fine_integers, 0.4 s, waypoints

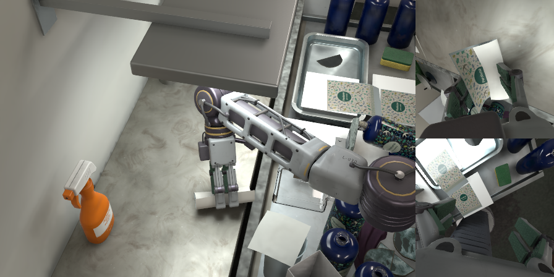R 508 4 296, 0 0 -100, 0 -100 0, 112. L 418 763 133, -46 19 -87, 80 -33 -50, 65. Camera -78 1088 1032, 56 -32 -76, -51 -86 -1
50809,379,29614,31392,8,-33,11190,41770,76261,13299,-22296,-14897,3976,6492

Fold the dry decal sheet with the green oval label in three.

50785,394,29625,31402,9,-20,11194,43296,76578,13258,-22469,-11107,3903,5777
